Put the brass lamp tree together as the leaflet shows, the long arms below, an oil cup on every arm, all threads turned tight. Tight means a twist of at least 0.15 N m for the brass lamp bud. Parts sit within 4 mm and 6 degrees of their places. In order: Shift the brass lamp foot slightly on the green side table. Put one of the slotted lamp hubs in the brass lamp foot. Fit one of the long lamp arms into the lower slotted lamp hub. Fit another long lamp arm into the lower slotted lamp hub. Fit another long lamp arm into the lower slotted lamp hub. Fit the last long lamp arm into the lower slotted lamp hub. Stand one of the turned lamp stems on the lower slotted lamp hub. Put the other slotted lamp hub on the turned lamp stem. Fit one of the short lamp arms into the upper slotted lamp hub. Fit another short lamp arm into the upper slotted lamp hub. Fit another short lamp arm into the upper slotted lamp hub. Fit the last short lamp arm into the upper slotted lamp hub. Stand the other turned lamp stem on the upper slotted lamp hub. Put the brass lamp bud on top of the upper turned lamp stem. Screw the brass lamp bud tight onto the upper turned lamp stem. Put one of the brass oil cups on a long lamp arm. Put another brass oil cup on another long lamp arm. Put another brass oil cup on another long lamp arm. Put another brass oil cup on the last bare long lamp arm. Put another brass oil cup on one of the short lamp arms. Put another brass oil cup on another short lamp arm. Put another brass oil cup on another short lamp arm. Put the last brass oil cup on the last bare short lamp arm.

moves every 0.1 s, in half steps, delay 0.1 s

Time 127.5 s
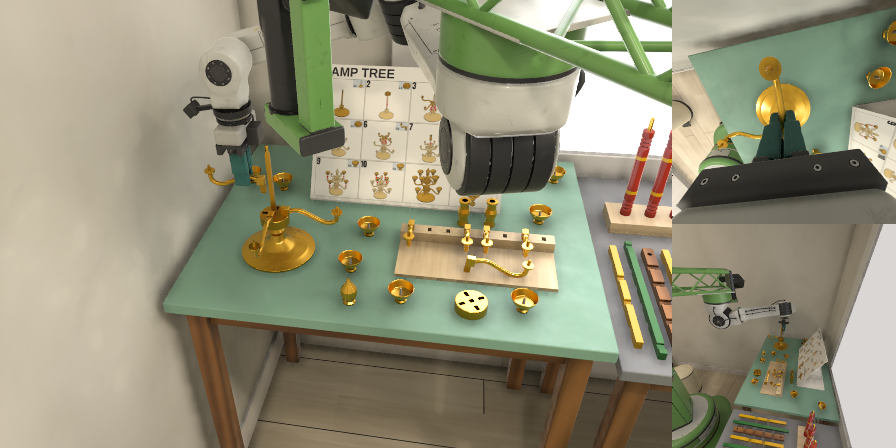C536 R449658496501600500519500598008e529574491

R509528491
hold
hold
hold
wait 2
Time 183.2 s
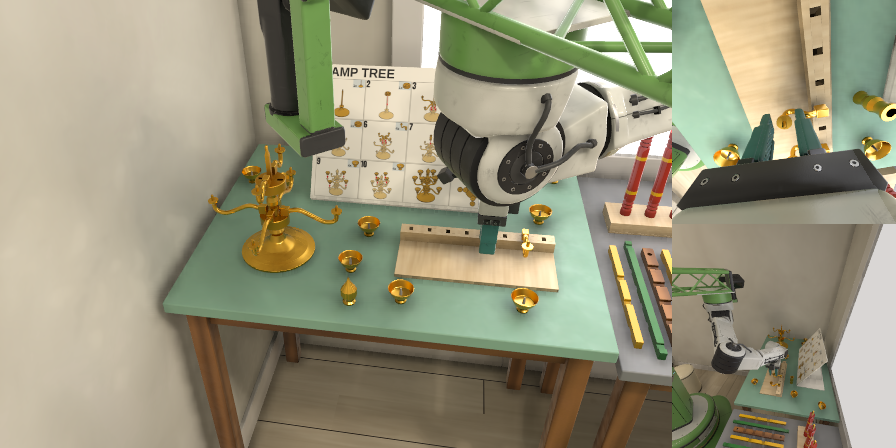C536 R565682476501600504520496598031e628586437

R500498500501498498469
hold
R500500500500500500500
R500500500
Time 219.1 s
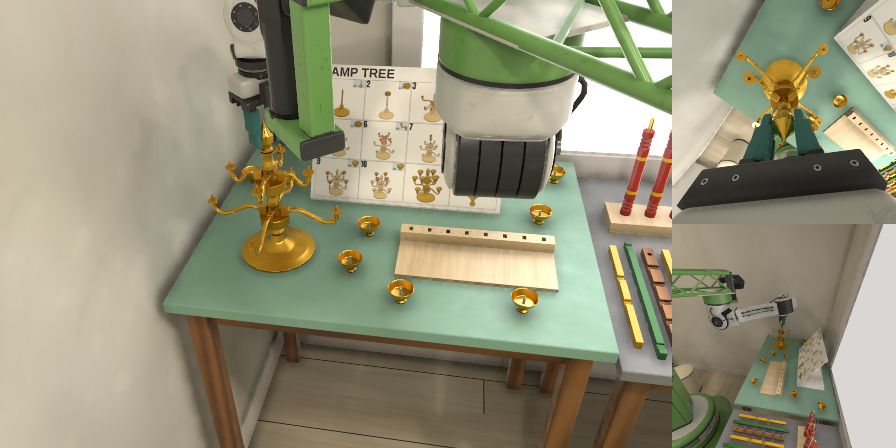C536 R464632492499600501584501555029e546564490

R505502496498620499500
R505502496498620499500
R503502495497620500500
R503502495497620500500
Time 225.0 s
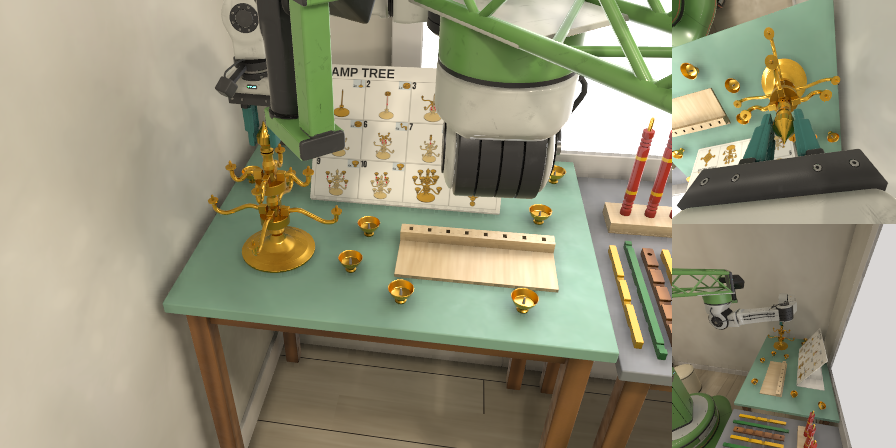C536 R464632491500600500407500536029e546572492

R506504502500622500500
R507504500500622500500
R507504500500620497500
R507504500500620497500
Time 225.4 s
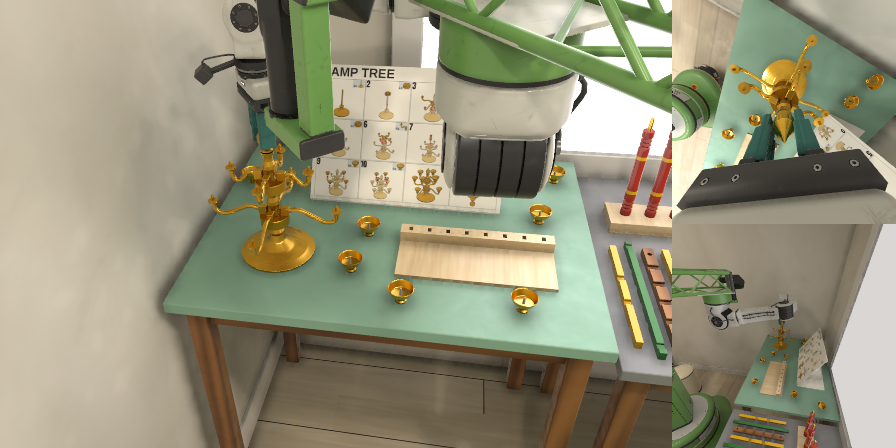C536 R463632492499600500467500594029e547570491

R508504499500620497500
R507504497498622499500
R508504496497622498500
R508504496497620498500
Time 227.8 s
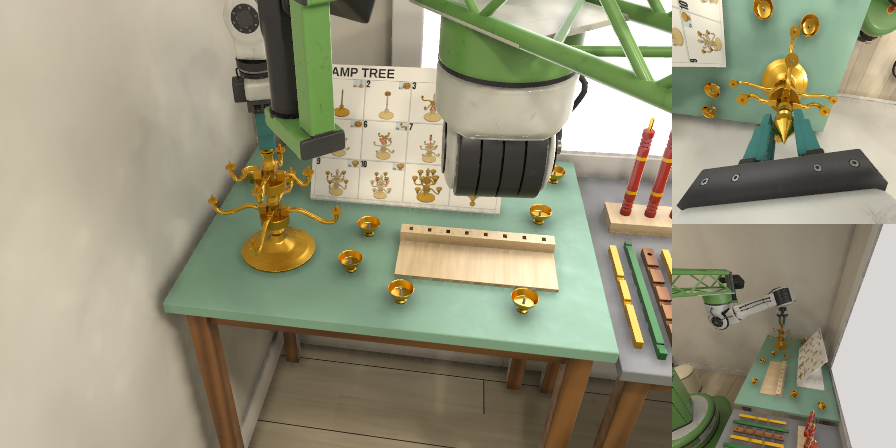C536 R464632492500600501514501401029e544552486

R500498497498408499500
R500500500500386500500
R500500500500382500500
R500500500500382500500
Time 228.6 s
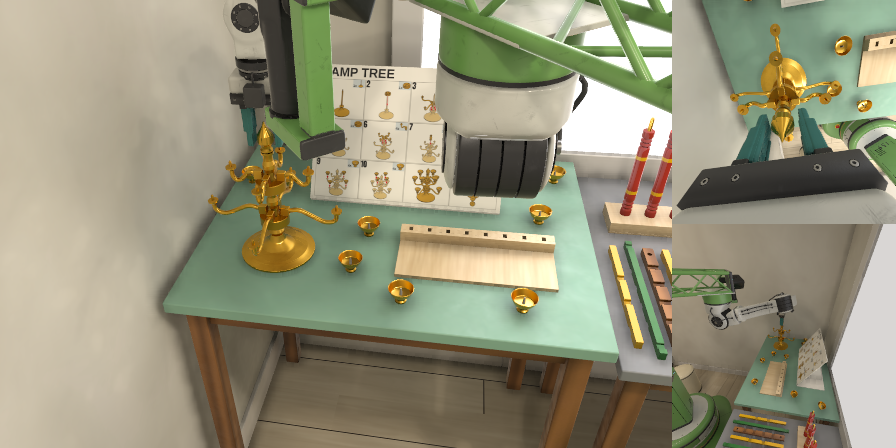C536 R464632492500600500600500496040e546561489

R500500500500382500500
R500500500500382500500
R500500500500382500500
R500498500500382500500
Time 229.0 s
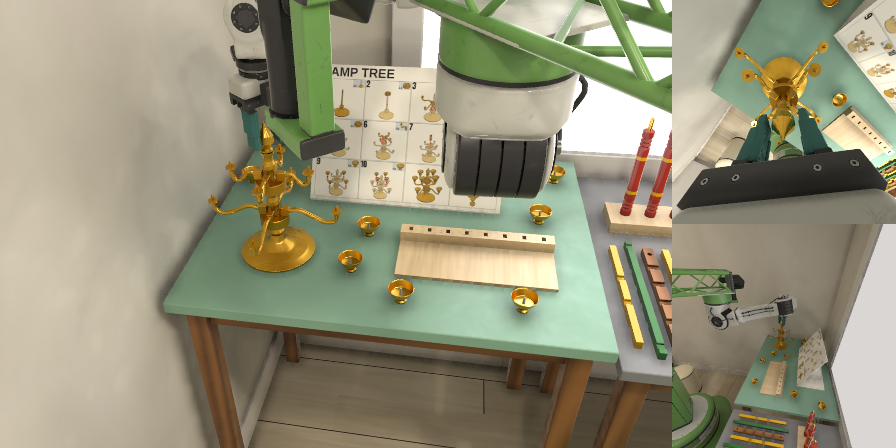C536 R464632492500600499569500572040e546565490

R500498500500384500500
R501500498500384500500
R500500500500382500500
R500500500500382500500
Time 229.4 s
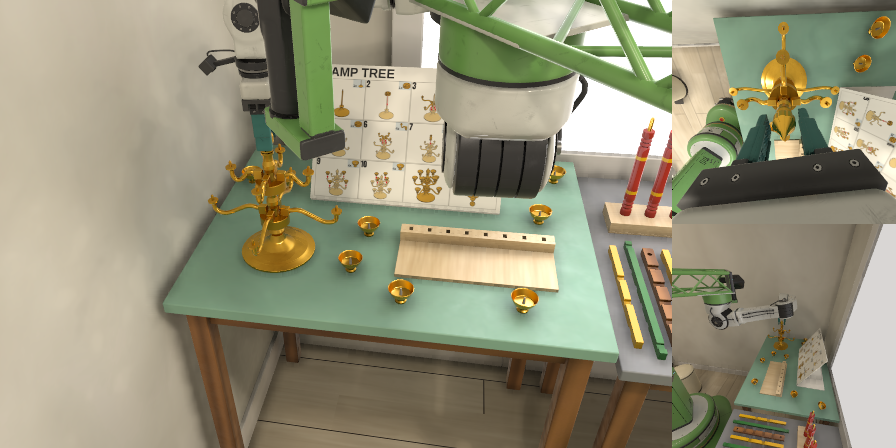C536 R464632492500600500493500600040e547568491

R500500500500382500500
R500498500500382500500
R501500498500382500500
R501500498500382500500
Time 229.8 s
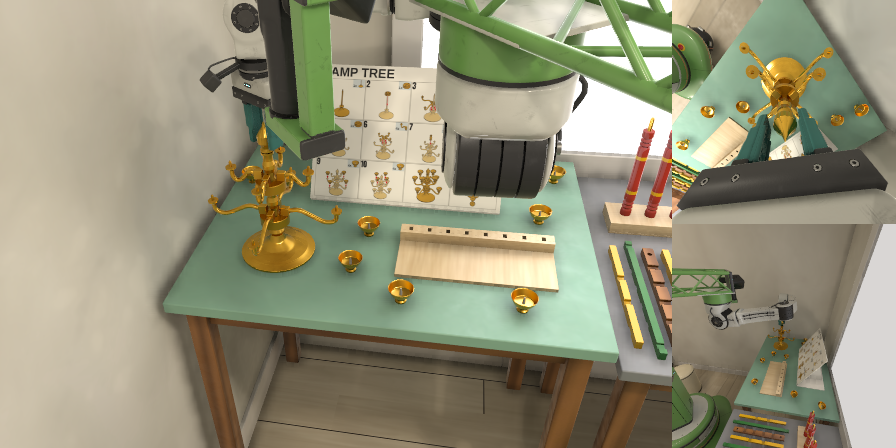C536 R464632492500600500420500560040e547571491

R500500500500382500500
R500498500500382500500
R500500500500382500500
R500500500500382500500
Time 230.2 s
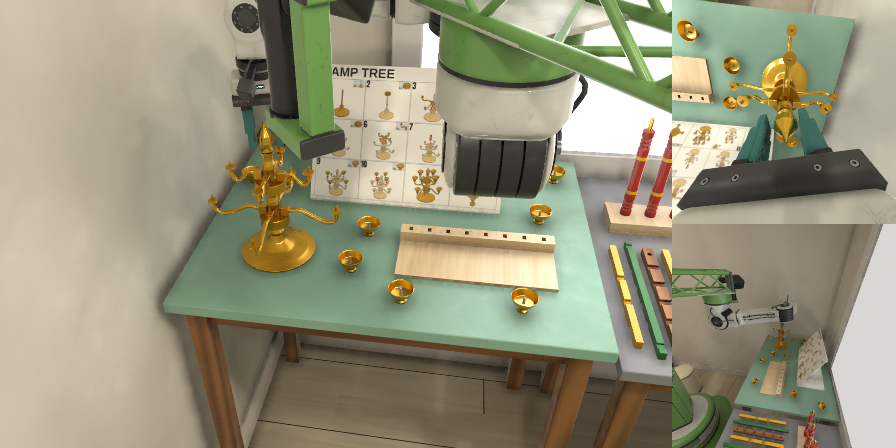C536 R464632492500600500402500480040e547574492

R498500499501390498500
R500498500501430498500
R500498500500472500460
hold
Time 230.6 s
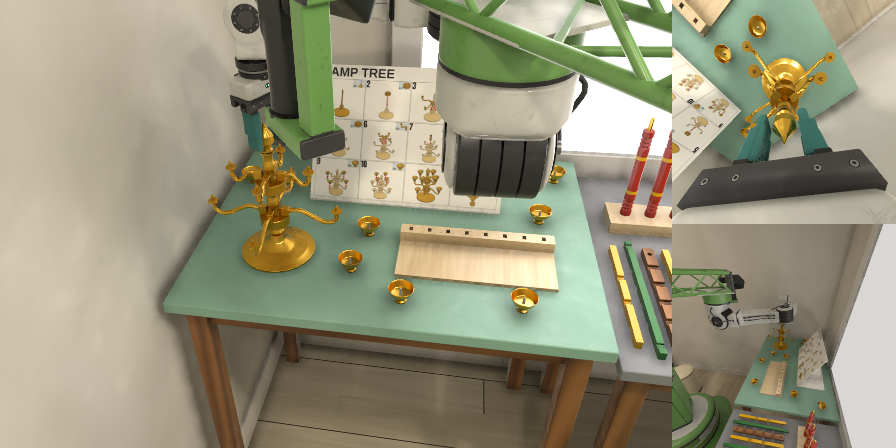C536 R464632492500600501439500421040e547575492

hold
hold
hold
hold
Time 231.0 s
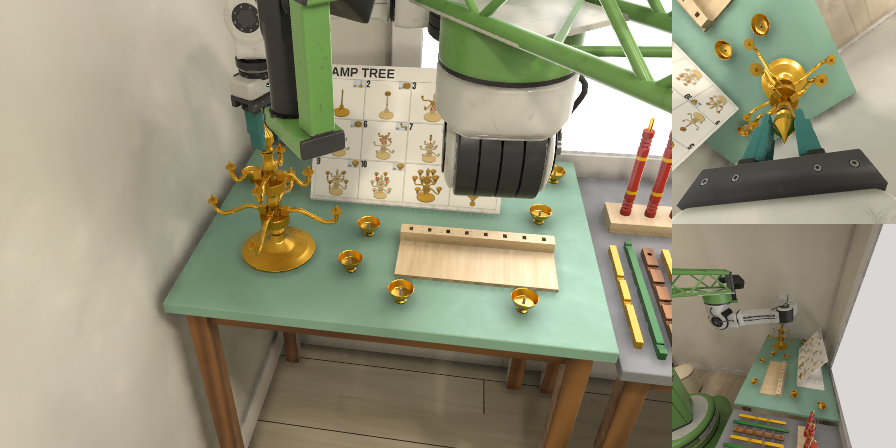C536 R464632492500600500441500419029e547575492

R500500500500508500500
R500502500500546500500
R500504500500590500500e500502500
R502504501500612500500
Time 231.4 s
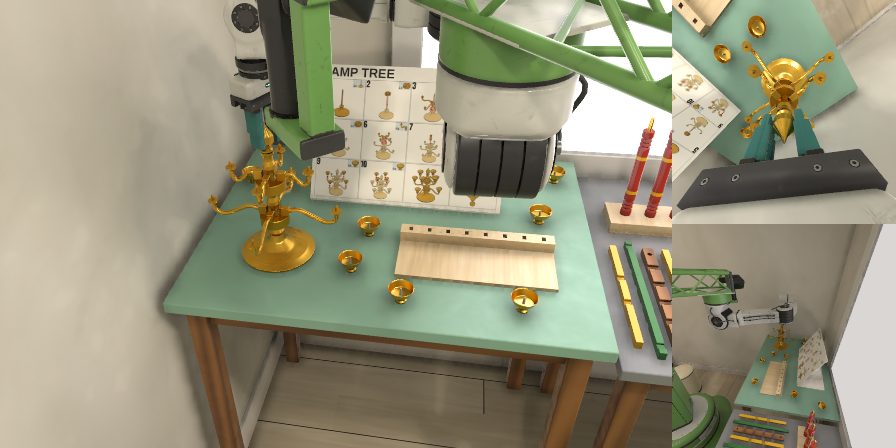C536 R464632492500600500431500428029e547575492

R502504501500618500500
R502504501500620500500
R502504501500620500500
R503504500500618500500
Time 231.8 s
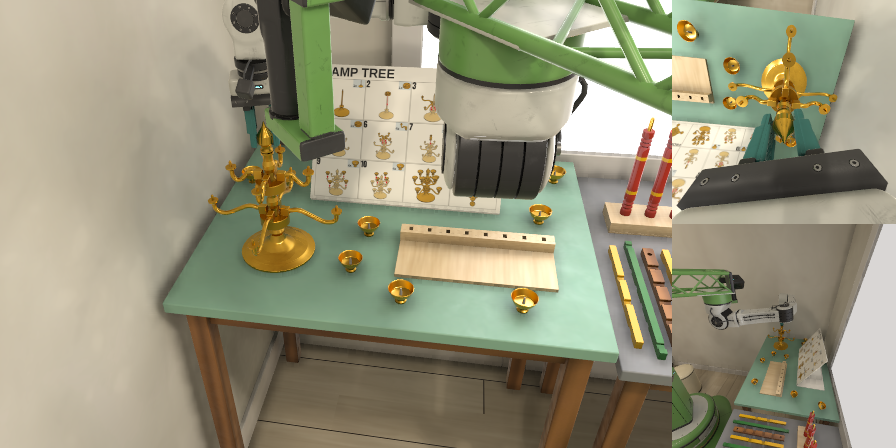C536 R464632492500600500400500501029e546574492

R504504501500618500500
R504504501500618500500
R504504501500620500500
R506504499498620499500
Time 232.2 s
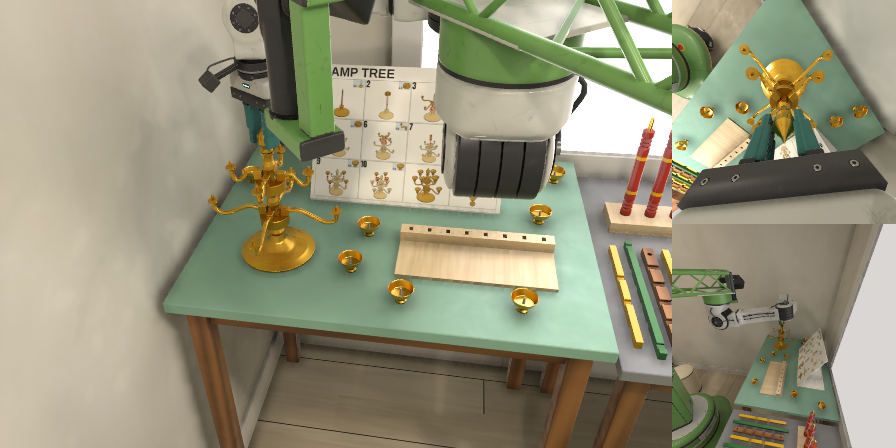C536 R463632492500600500434500575029e546571491

R506504499498618499500
R506504499500618497500
R507504497500618497500
R507504497498618499500
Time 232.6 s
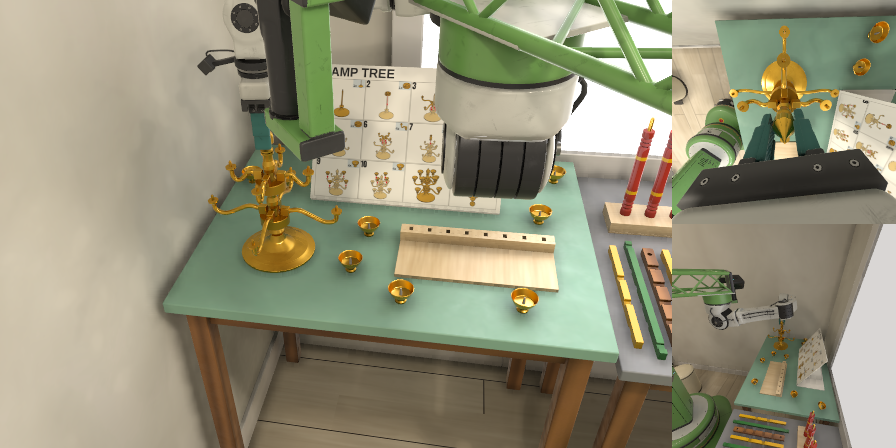C536 R463632492499600500513500599029e546568491

R507504497498618499500
R505504496498620499500
R505504496497620498500
R505504496497618498500e500488497
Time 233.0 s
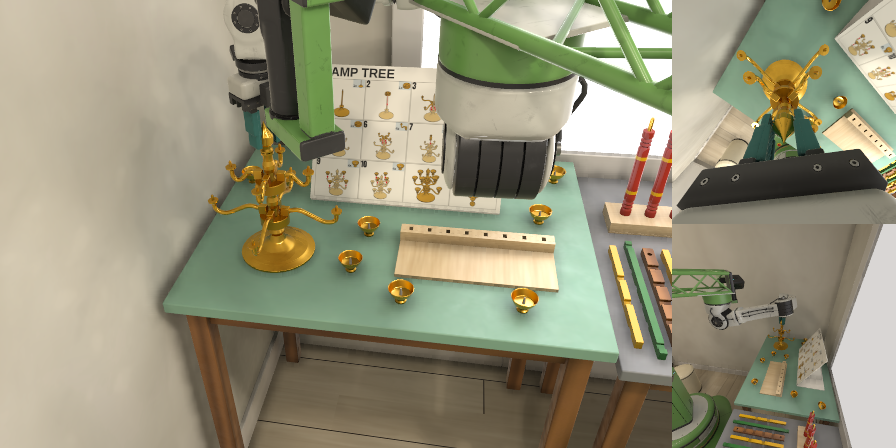C536 R464632492499600501583501556029e546564490

R505504496498618499500
R503504495498618499500
R503504495498618499500
R503504495498618499500
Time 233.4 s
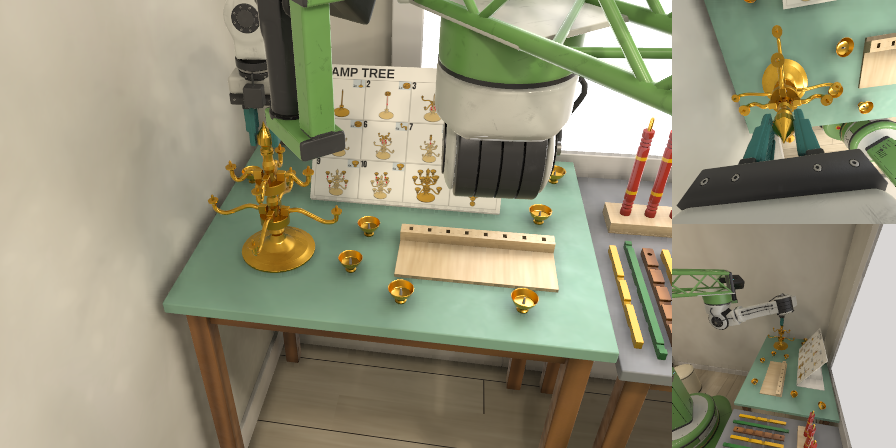C536 R464632492499600500597501475029e546561489

R502504497498618499500
R502504497498618499500
R502504497500610500500
R502504497500572500500
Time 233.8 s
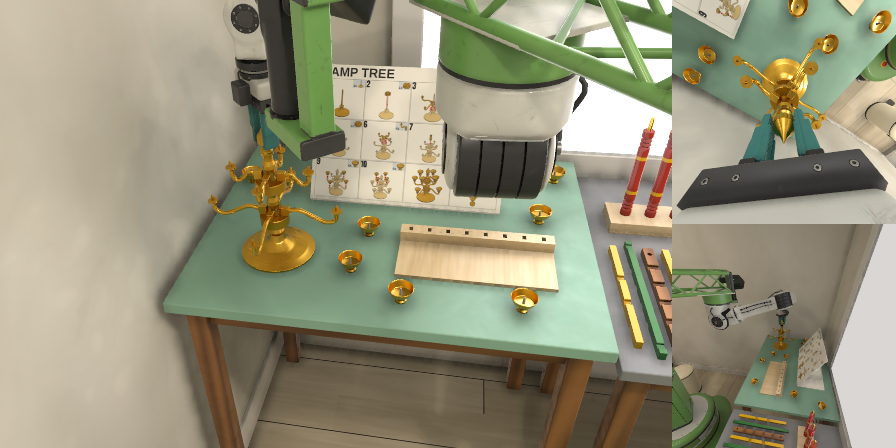C536 R464632492500600501546501411029e545555488

R501504498500530500500
hold
hold
hold
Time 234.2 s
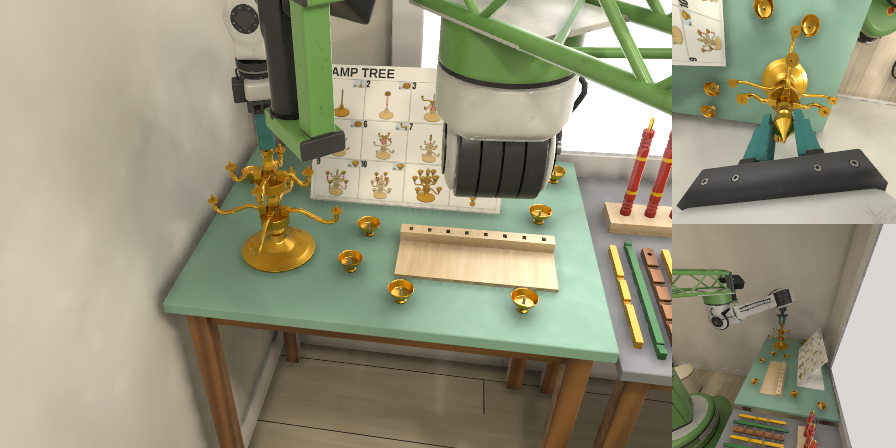C536 R464632492500600501515501401029e544553487

R501502498500500500511
hold
R501500498500492500500
R501500498500452500500
R501500498500410500500
R500498500500386500500
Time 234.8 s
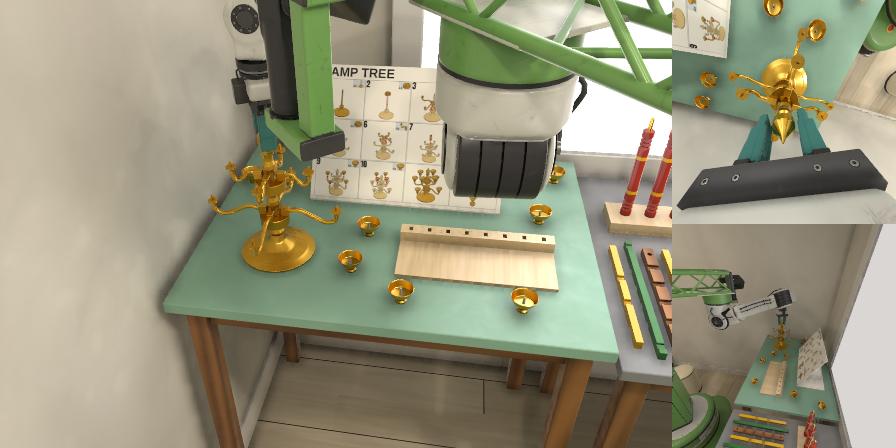C536 R464632492500600500537501407040e545554487

R500498500500382500500
R500500497500382500500
R500500497500382500500
R500500500500382500500
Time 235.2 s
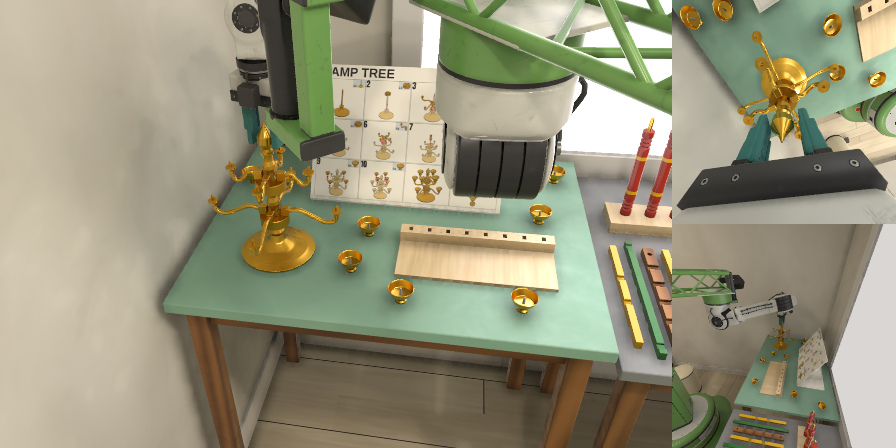C536 R464632492499600500594501465040e546559489

R500500500501382498500
R500500500501382498500
R500498500500382500500
R500500500500382500500
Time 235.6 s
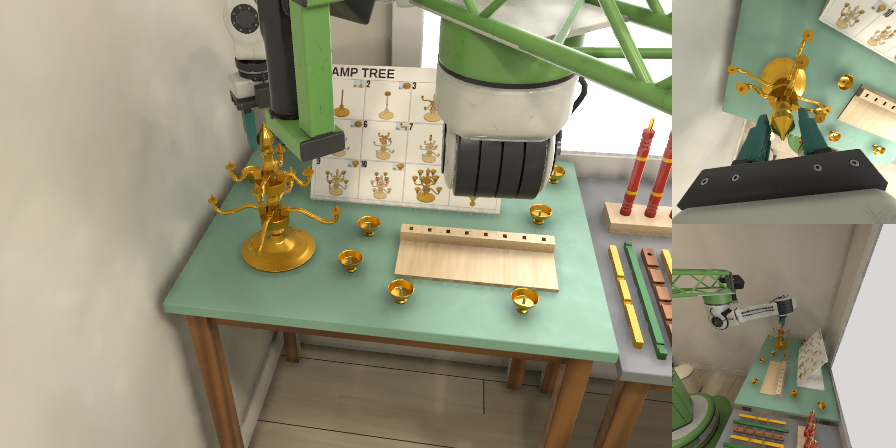C536 R464632492500600500588500547040e546564490

R501500498500382500500
R500498497500382500500
R500500500500384500500
R500500500500382500500
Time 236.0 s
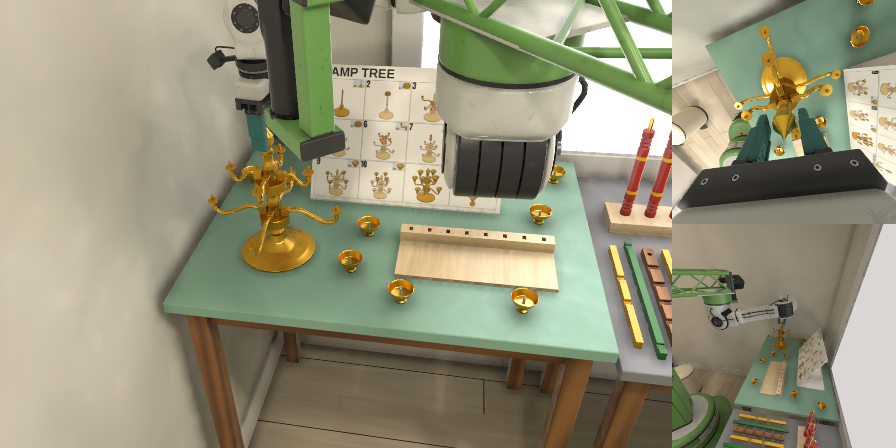C536 R464632492500600500523500597040e547567491

R500500500500382500500
R500500500500382500500
R500500500500382500500
R500498500500382500500
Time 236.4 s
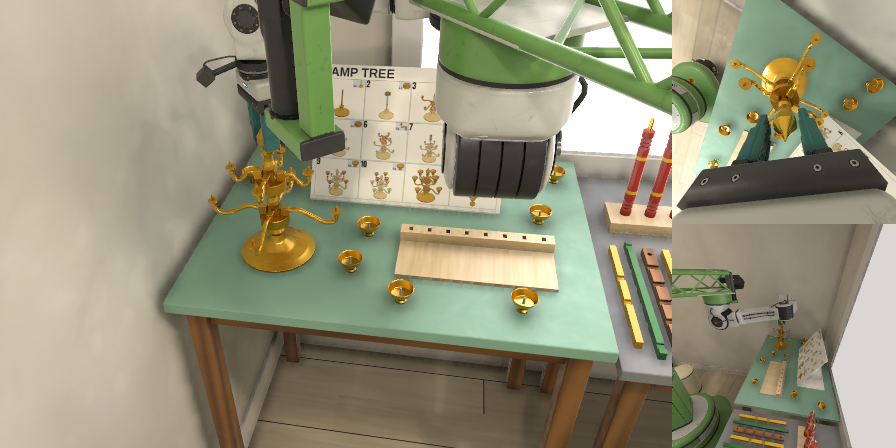C536 R464632492500600500442500582040e547571491

R501500498500382500500
R500500500500382500500
R500500500500382500500
R500498500501382498500
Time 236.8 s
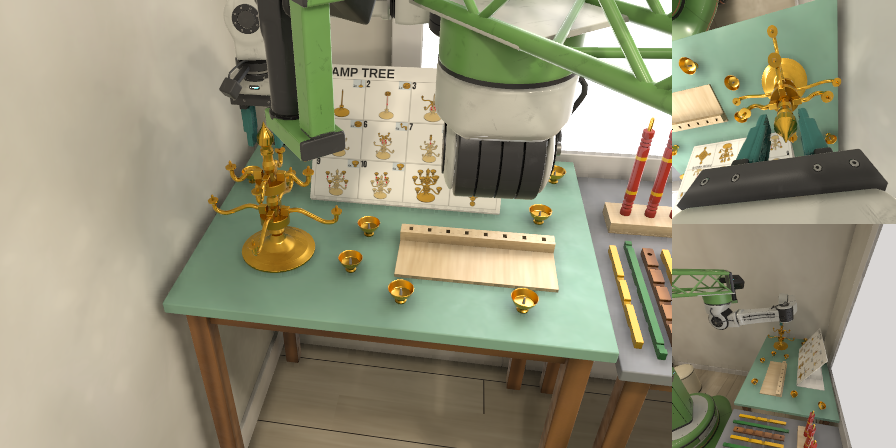C536 R464632492500600500401500511040e547573492

R501500498501382498500
R500500500500382500500
R500500500500390500500
R500498500500430500500
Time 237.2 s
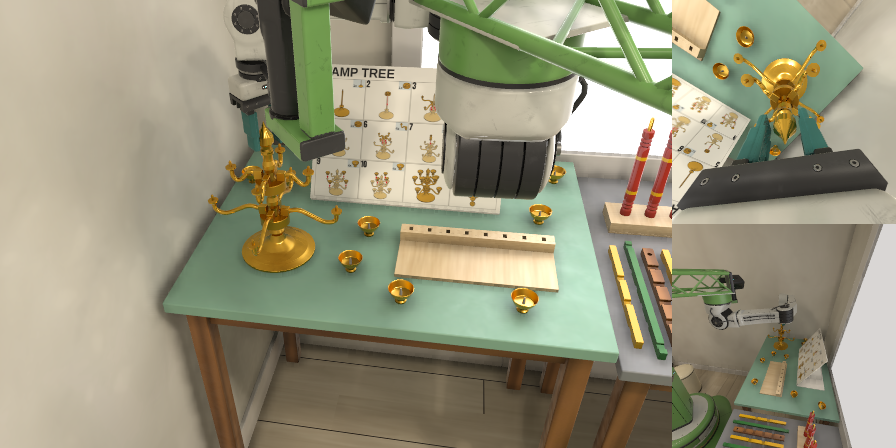C536 R464632492500600500426500433040e547575492

R500498500500472500460
hold
hold
hold
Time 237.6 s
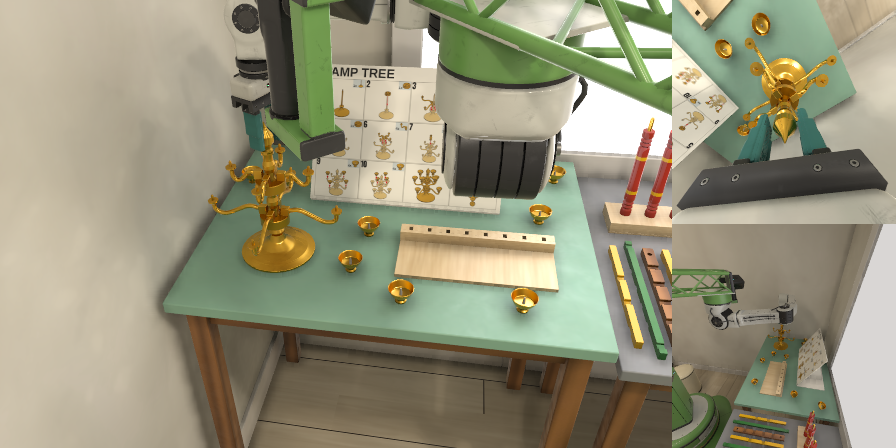C536 R464632492500600500442500419033e547576492

hold
hold
R500500500500508500500
R500502500500548500500
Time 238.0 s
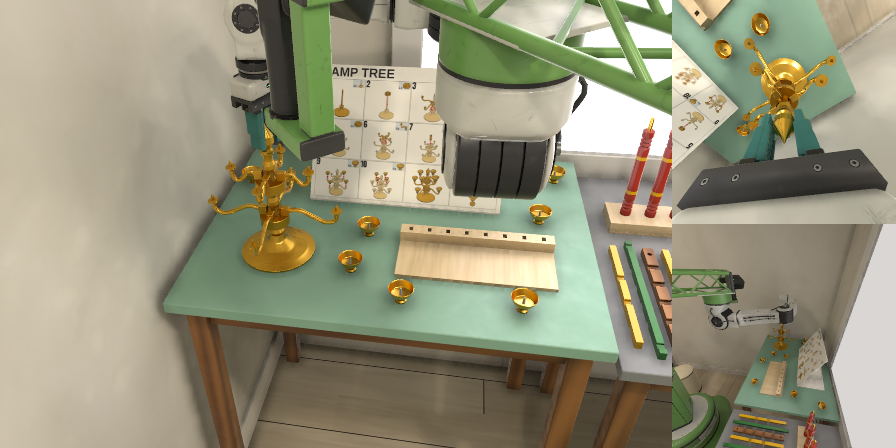C536 R464632492500600500441500419029e547576492

R500504500500590500500
R502504501500612500500e500500500
R502504501500618500500
R502504501500620500500
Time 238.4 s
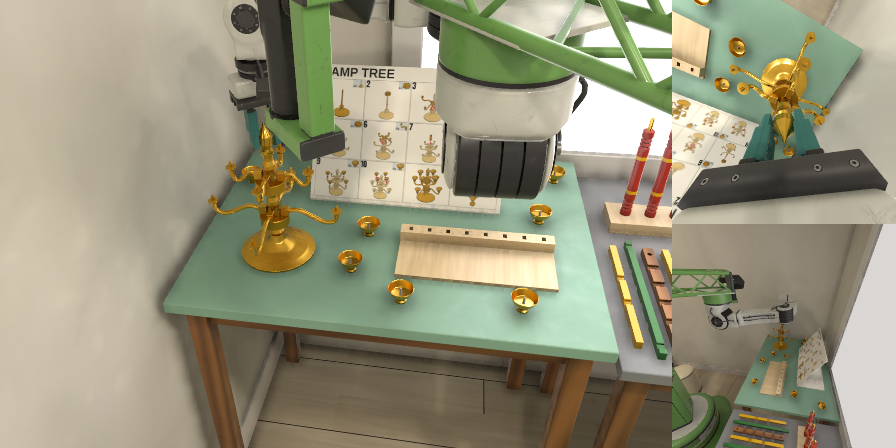C536 R464632492500600500405500469029e547575492

R503504500500620500500
R503504500500618500500
R504504501500618500500
R504504501500618500500
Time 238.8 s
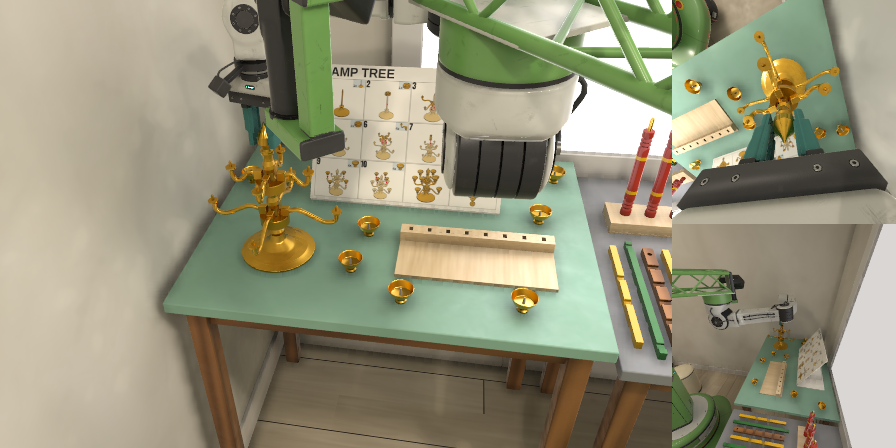C536 R464632492500600500414500550029e546573492

R504504501498620499500
R506504499498620499500
R506504499498618499500
R506504499500618497500
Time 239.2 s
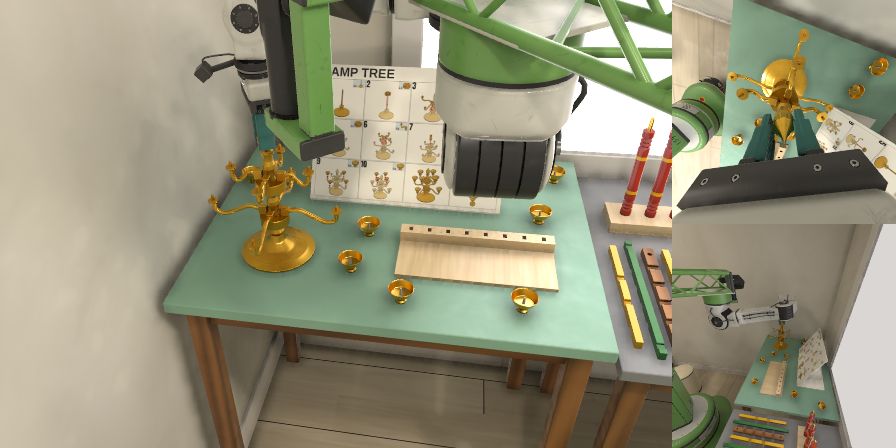C536 R463632492499600500481500598029e546571491

R507504497500618497500
R507504497498620499500
R507504497498620499500
R505504496498618499500
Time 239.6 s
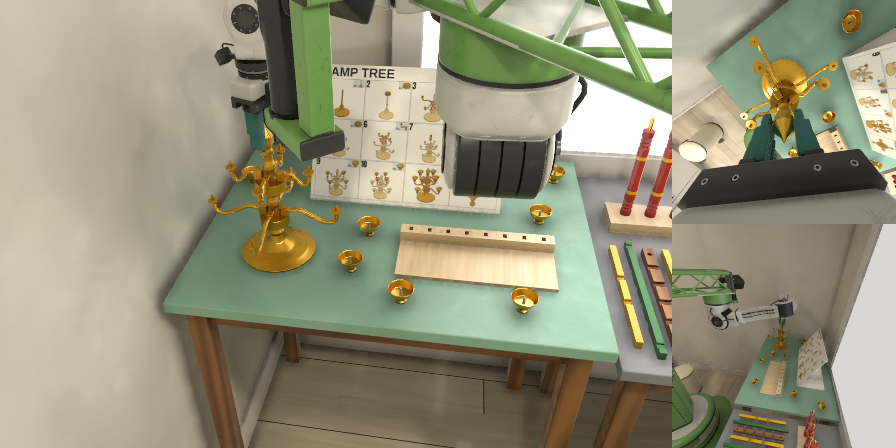C536 R463632492499600500561501579029e547567491

R505504496498618499500
R505504496498618499500
R505504496498618499500e500490497
R503504495497618500500
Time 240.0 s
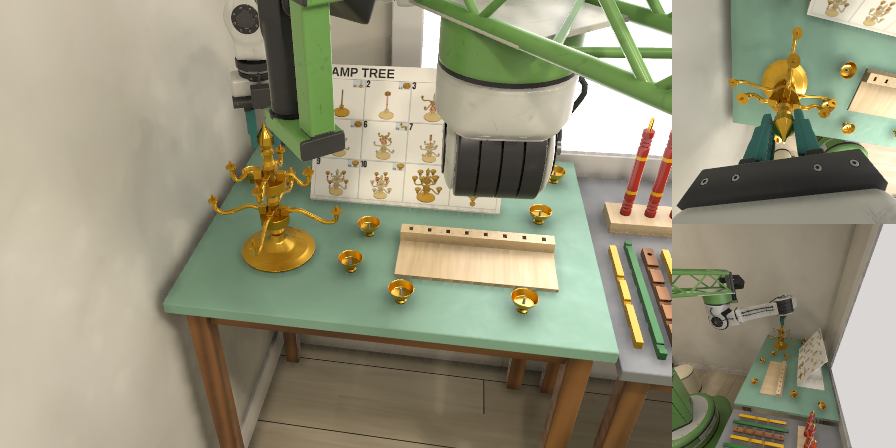C536 R464632492499600501600501508029e546563490

R503504495497618500500
R503504495497618500500
R502504497498618499500
R502504497498618499500
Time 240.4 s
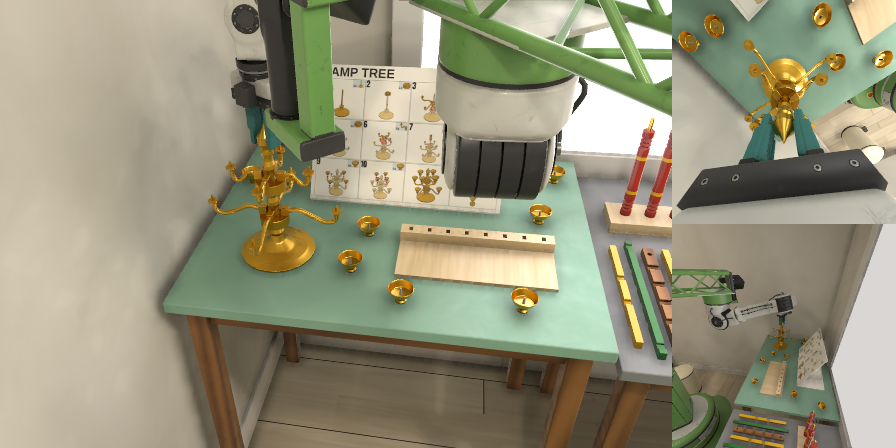C536 R464633492499600500572501431029e546560489

R502504497498612499500
R502504497500572500500
R501504498500528500500
hold
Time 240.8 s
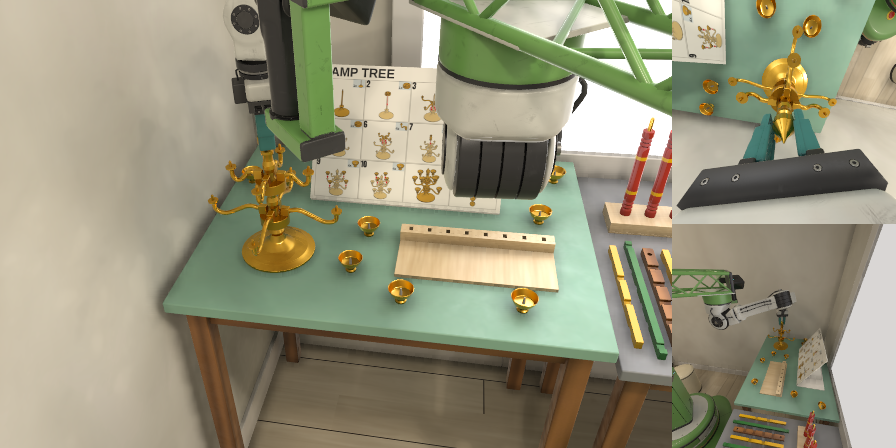C536 R464633492500600501517501402029e545555487

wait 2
R501502498500500500511
hold
R501500498500492500500
R501500498500452500500
R500498497500410500500
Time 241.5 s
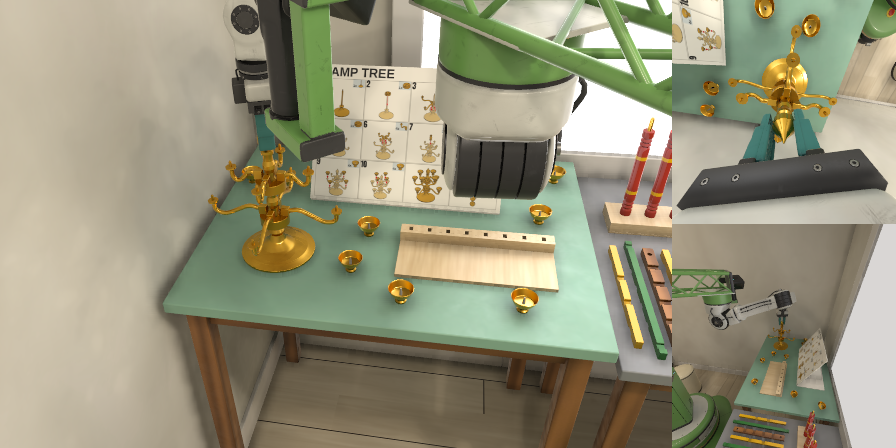C536 R464633492500600501518501402033e545555487

R500498500500386500500
R500500500500380500500
R500500500500380500500
R500500497500380500500
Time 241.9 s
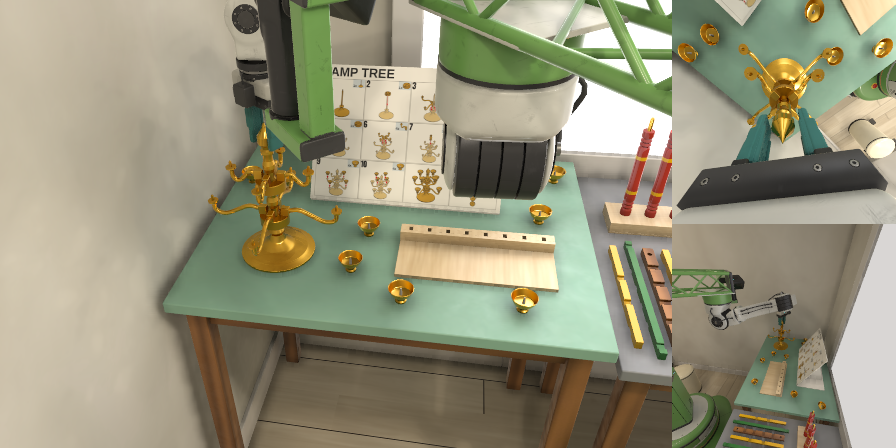C536 R464632492499600500579501439040e546560489

R500498500501382498500
R500500500501382498500
R500500500500380500500
R501500498500380500500
